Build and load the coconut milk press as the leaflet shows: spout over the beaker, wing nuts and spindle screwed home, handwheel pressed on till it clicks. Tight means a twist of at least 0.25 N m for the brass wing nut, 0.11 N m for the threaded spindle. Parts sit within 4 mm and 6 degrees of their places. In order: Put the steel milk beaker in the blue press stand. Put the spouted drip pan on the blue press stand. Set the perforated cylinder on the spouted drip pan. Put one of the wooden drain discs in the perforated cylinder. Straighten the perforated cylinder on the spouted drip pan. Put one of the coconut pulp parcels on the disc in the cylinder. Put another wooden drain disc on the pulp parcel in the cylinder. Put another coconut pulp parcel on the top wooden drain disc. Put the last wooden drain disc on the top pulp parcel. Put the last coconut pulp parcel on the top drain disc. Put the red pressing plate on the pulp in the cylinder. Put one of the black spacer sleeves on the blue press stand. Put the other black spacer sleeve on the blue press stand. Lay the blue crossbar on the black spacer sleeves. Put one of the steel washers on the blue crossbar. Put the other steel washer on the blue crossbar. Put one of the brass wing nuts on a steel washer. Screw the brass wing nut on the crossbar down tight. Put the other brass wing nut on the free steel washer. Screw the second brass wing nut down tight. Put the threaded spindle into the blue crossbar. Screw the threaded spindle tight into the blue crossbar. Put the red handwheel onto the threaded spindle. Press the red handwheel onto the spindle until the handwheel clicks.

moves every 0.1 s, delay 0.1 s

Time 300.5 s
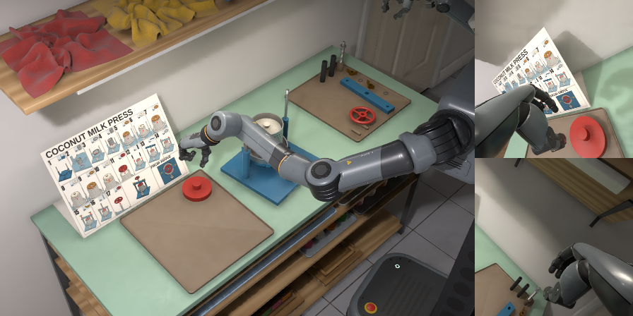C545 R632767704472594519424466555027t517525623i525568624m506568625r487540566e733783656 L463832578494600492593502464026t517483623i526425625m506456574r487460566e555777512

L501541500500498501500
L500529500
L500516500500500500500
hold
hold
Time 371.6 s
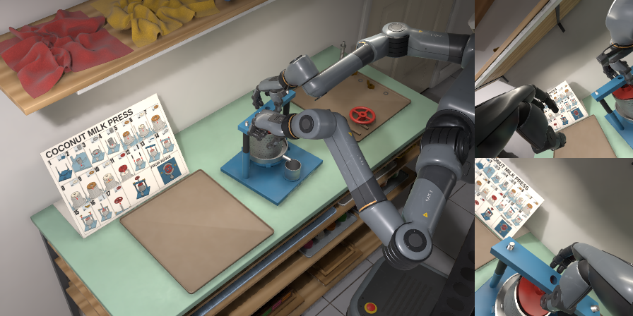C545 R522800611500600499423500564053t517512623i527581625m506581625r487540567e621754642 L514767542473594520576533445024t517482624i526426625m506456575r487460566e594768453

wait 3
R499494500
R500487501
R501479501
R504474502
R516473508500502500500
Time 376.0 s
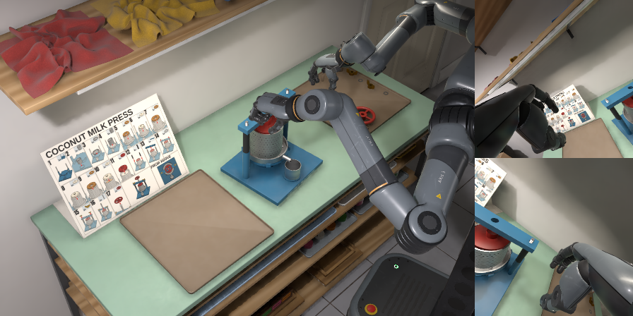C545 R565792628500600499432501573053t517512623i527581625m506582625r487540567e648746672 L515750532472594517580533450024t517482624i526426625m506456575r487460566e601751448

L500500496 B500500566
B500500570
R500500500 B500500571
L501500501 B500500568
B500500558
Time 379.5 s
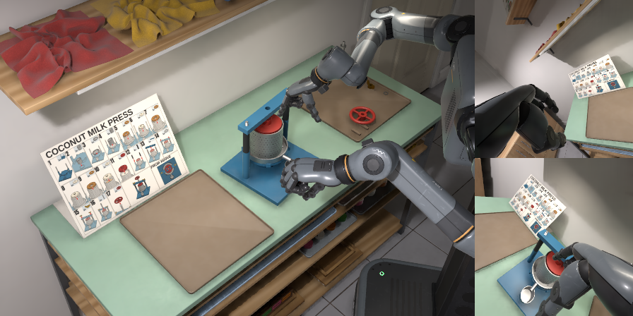C545 R545789593507599485411513543071t516487621i529605624m506544575r487540567e616752662 L532750479468594507592533480024t517482624i526426625m506456575r487460566e641751430

R503491534492499498500e530515515
R505490540492499500500e534514515
R507489545493499501500e538513515
R510487549495499502500e540510514
R513487552497499503500e541506513
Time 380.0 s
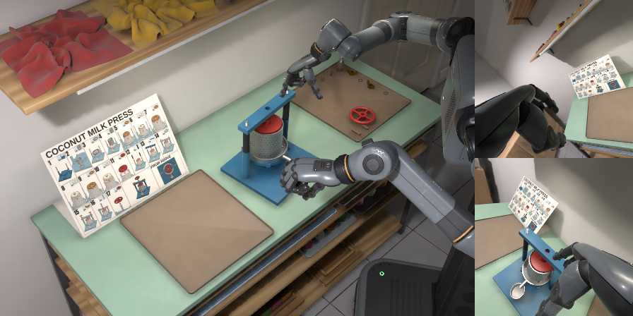C545 R549783616508595471410519539071t516487621i529605624m506544575r487540567e638761672 L532750479467594507592533480024t517482624i526426625m506456575r487460566e641751430

R516486554498499504500e543503512
R519484553500499504500e543500510
R521482552503498505500e541496508
R523481549505497505500
R524480544507497505500
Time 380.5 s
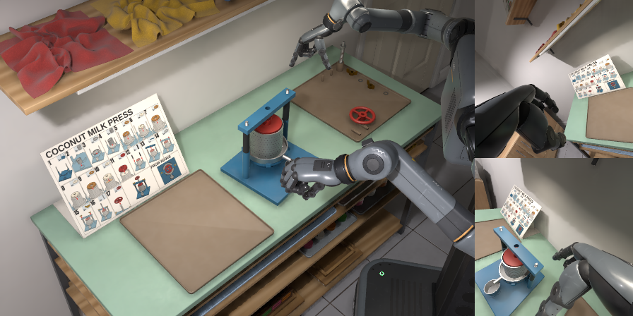C545 R559774644500596473407510536071t516487621i529605624m506544575r487540567e662761677 L532750479468594507592533480024t517482624i526426625m506456575r487460566e641750430

R523478540508497505500e535487505
R522478535509496504500e531484504
R521478529509495503500e527483503
R519479523510495503500e524485501
R516480518509495502500e520484501
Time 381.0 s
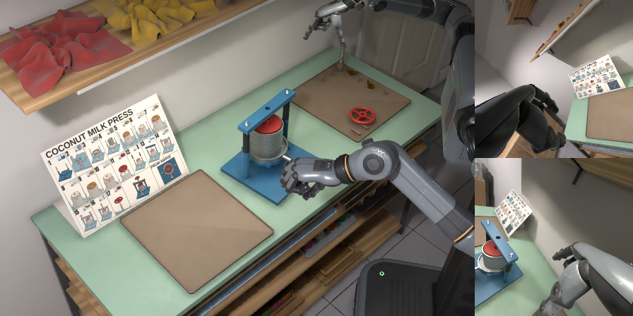C545 R570763662494599488404497529071t516487621i529605624m506544575r487540567e678754678 L532750479467594507592533480024t517482624i526426625m506456575r487460566e641751430

R514482514508495502500e518484501
R511485511507496501500e515486501
R508488507506497501500e510490500
R506491505505498500500e507492500
R504495503503498500500e505494500
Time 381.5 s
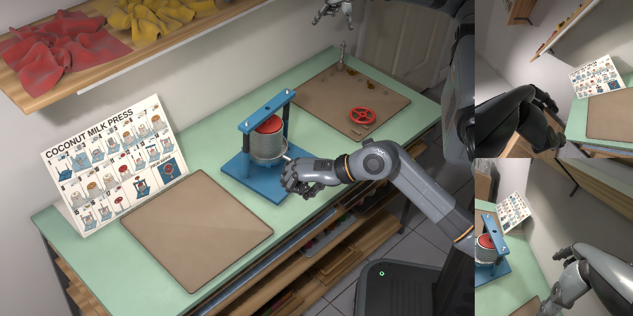C545 R576755668491600500403492521071t516487621i529605624m506544575r487540567e685747678 L532750479467594507592533480024t517482624i526426625m506456575r487460566e641751430

Re502497500
hold
hold
R500500500
hold
R504506504500502500500t500509502i499495501
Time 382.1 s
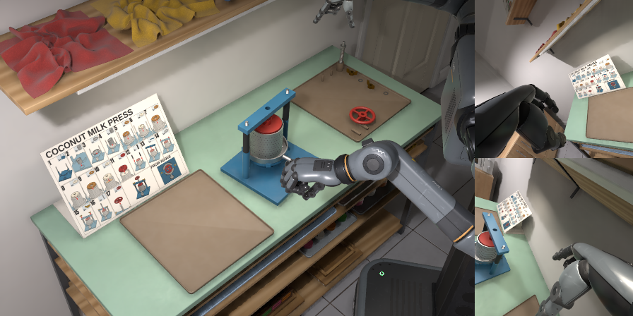C545 R576755668491600501402491520071t516487621i529605624m506544575r487540567e686746678 L532750479468594507592533480024t517482624i526426625m506456575r487460566e641751430

R511518512500505500500t500515502i499490501
R518529519500507499500t500514502i499489501
R522536523500509499500i499488497
R524540526500511499500i499489492
R524541526500511499500t500499499i499488487
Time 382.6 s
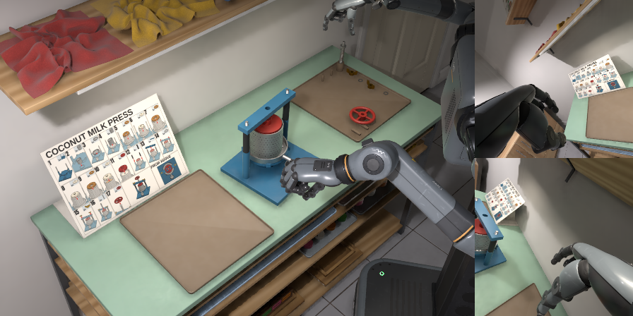C545 R586770678492600502406492534046t517503626i527587622m506544575r487540567e696757671 L532750479468594507592533480024t517482624i526426625m506456575r487460566e641751430

R525541524500511498500t500488498i499489487
R526542523500511498500t500488499i499489492
R528542520500511499500i499490496
R531542516500511499500t500507501i500501502e527510474
R533542513499511499500t501524502i500494497m500500497r500500498
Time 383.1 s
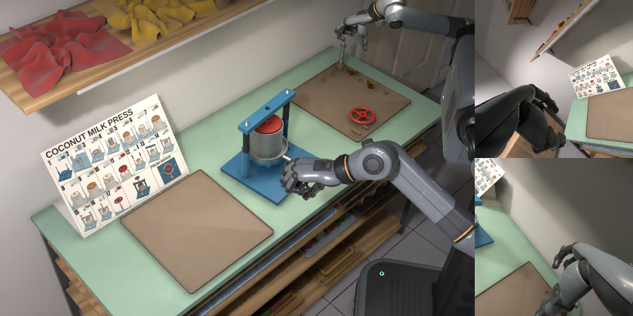C545 R599790689495600502414494551050t517492623i526572609m506544575r487540567e707764662 L532750479468594507592533480024t517482624i526426625m506456575r487460566e641751430

R533540512499510499500t500505500i500497499m500500499r500499500
R533541512500510499500t500503498m500500501r500500501
R532542513500511499500t500499494m500500502r500500501
R531542514499511499500t500508488m500500501
R531542516499511499500t500512485
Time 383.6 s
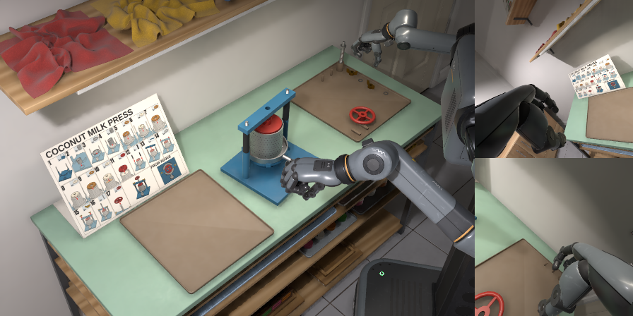C545 R618814697496600502427496568033t517507620i526569609m506544575r487540567e720771643 L532750479468594507592533480024t517482624i526426625m506456575r487460566e641750430

R530542516500510499500t500511488
R530542516500510499500t500510493e504509482
R531542515499511499500t500507499i500498500
R530541516499511499500t501508498i499490496m500500498r500500498
R529541515499510499500t500500499i500500501m500500499r500500499
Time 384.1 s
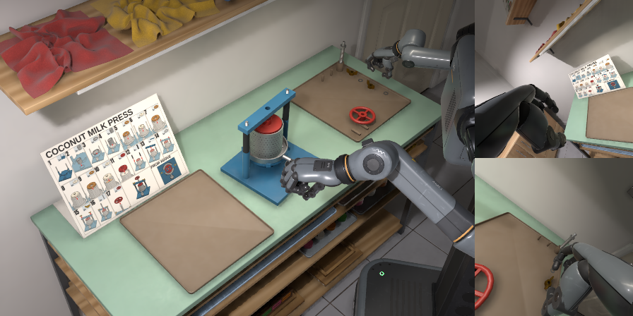C545 R634837705498600500442499581016t517522608i526566608m506544575r487540566e721776633 L532750479467594507592533480024t517482624i526426625m506456575r487460566e641751430

R530542515500510499500t500501499i500501500m500500501r500500501
R524537512500509499500t500500501i501506502m500500501r500500501
R514530507
R507520504500502500500
R502509501
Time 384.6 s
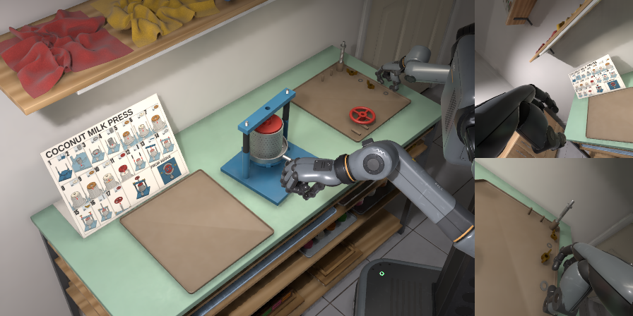C545 R644854710499600500452500588016t518524608i526568609m506544575r487540567e719782629 L532750479467594507592533480024t517482624i526426625m506456575r487460566e641751430

hold
hold
hold
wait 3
R501507501500501499500
R502514501
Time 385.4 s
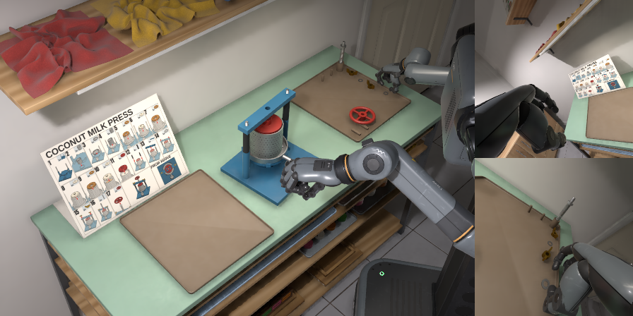C545 R645855711499600500452500588016t518524608i526569609m506544575r487540567e718783628 L532750479467594507592533480024t517482624i526426625m506456575r487460566e641751430

R501516500
R500514500
R500508500
hold
hold
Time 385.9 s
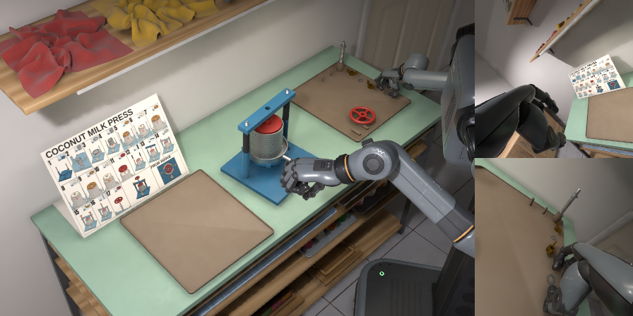C545 R645861711500600500453500588016t518524608i526569609m506544575r487540567e715785628 L532750479467594507592533480024t517482624i526426625m506456575r487460566e641751430

R500501500t500503500i500497500
Rt500505500i500495500
hold
Ri500495500
Ri500495500
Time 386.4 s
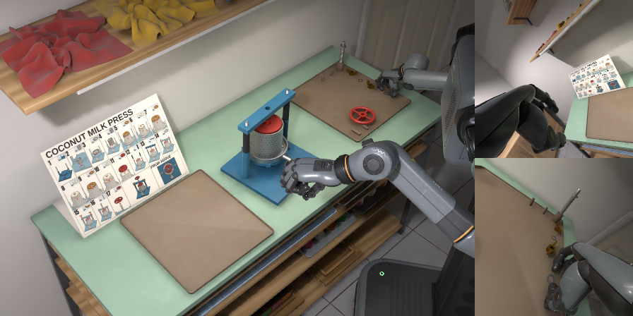C545 R645861711500600500453500588009t518528608i525564609m506544575r487540567e715786628 L532750479467594507592533480024t517482624i526426625m506456575r487460566e641751430

Rt500501500
Rt500502500i500495500
Rt500503500i500496500
Rt499503500i499496500
Rt500501499i500499499
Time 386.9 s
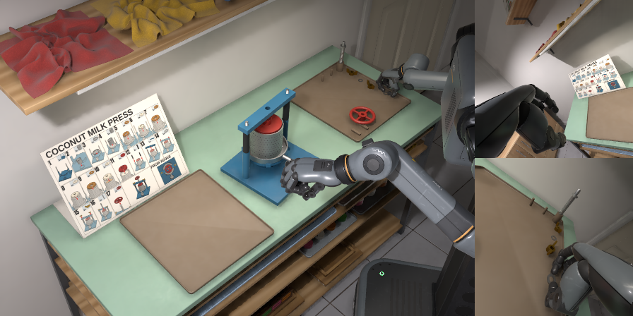C545 R645861711500600500453500588005t518530608i525559609m506544575r487540567e715785628 L532750479467594507592533480024t517482624i526426625m506456575r487460566e641751430

Rt500504498i500496497m500500497r500500498
Rt501506497i500494496r500500497
Rt501507497m500500497
Rt501508497i499492496m500500497r500500497
Rm500500497r500500497
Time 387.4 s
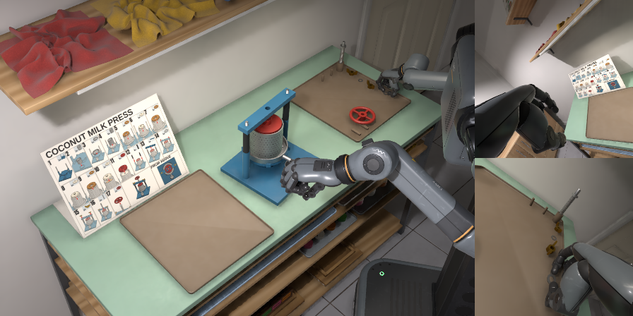C545 R645861711500600500453500588005t517530607i525559609m506544571r487540564e715786628 L532750479467594507592533480024t517482624i526426625m506456575r487460566e641751430

Rm500500497
Rm500500497r500500497
R500500500
R500497500m500500497r500500497
R500493500
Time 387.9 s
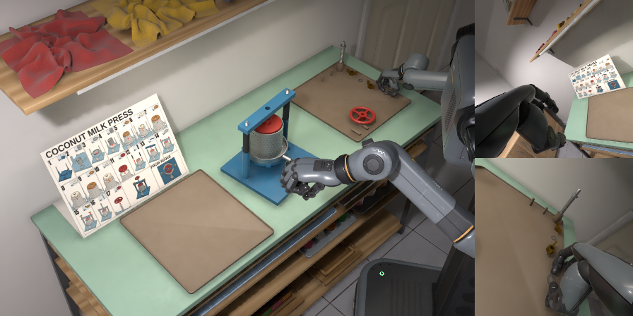C545 R645861711500600500453500588005t517530607i525558609m506544567r487540559e715785627 L532750479467594507592533480024t517482624i526426625m506456575r487460566e641751430

R499486500m500500497r500501498
R498480499500499500500
R490471496500498500500
R480464492499496499500m500501499r500501499
R473458488499495498500e505487517
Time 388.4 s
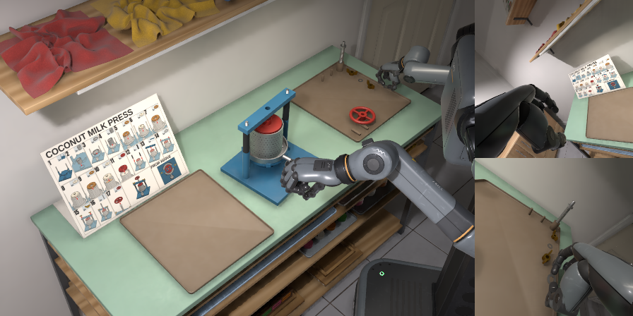C545 R641848709500600500450500587005t517530608i525558609m506544564r487541557e718782630 L532750479467594507592533480024t517482624i526426625m506456575r487460566e641751430

R471456487498495498500
R470454487498495499500
R470453487498494499500
R470453487499494498500
R469453487499494498500
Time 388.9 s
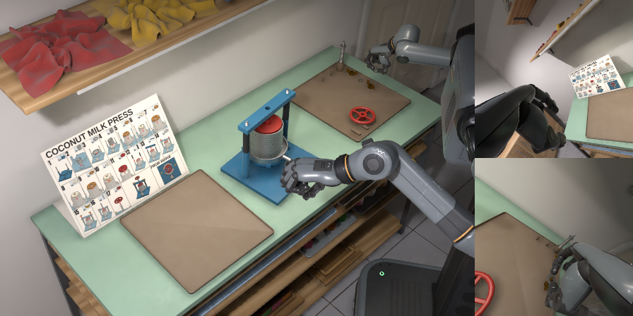C545 R627826702503600498442504582005t517530608i525558609m506545563r487542557e718777638 L532750479467594507592533480024t517482624i526426625m506456575r487460566e641751430

R470453487498495499500
R470454486498495499500e482491530
R469454486498494498500
R468456484498494498500
R466462479499494498500
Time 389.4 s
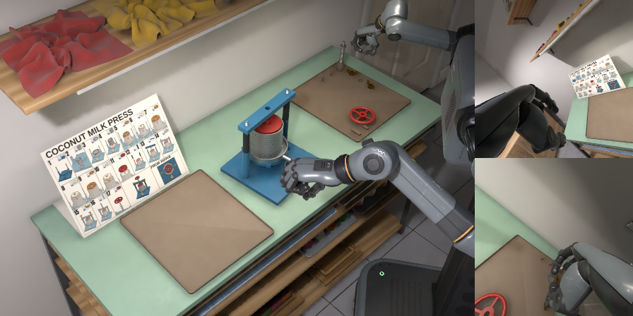C545 R610801695507600496434508575005t517530608i525558609m506545563r487542557e710773653 L532750479467594507592533480024t517482624i526426625m506456575r487460566e641751430

R463469473499494498500
R461478467499494498500
R460487462499494499500
R461494459498494499500e462490520
R461498458498494499500
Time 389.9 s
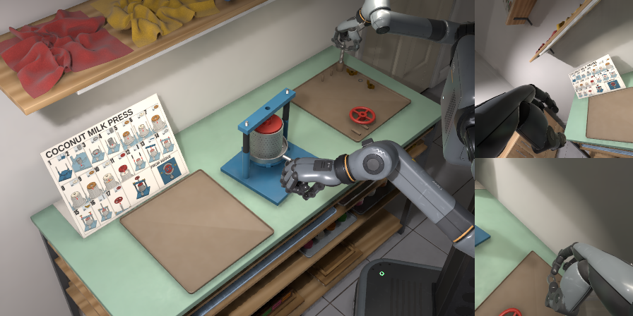C545 R588789675511599495426512566005t517530608i525558609m506545563r487542557e687767670 L532750479467594507592533480024t517482624i526426625m506456575r487460566e641751430

R462500459499494499500
R461501458499494499500
R461500457499494498500
R461500458498495499500
R461500457498495499500
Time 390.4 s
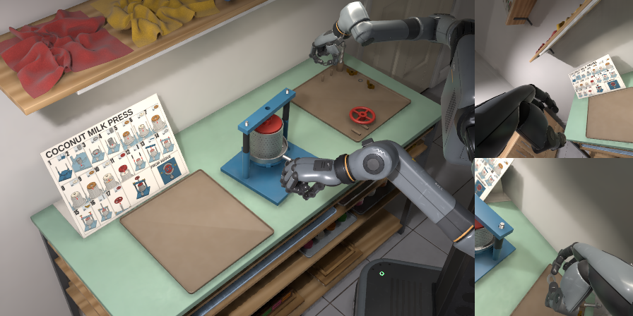C545 R568789653515599495420516558005t517530608i525558609m506545563r487542557e661765675 L532750479467594507592533480024t517482624i526426625m506456575r487460566e641751430

R461500457499494499500
R461500458499494499500
R461500458498494499500
R461500458498494499500
R461500458499494499500
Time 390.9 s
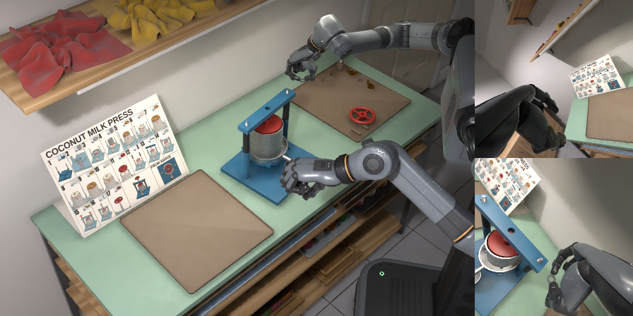C545 R547789631520598495415520549005t517530608i525558609m506545563r487542557e632767666 L532750479467594507592533480024t517482624i526426625m506456575r487460566e641751430

R459500459499495499500
R458500460499495499500
R458500462499494499500
R457500462499494499500
R457501463499494500500
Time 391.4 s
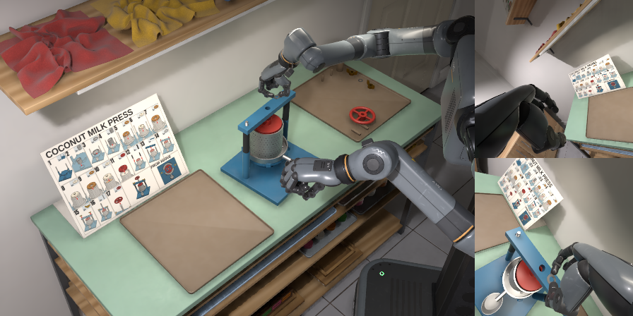C545 R526789612523597496412523541005t517530608i525558609m506545563r487542557e613764652 L532750479467594507592533480024t517482624i526426625m506456575r487460566e641751430

R457501463499494500500
R458502465499495499500
R462505468499496499500
R476512480499497500500
R489517490499498501500
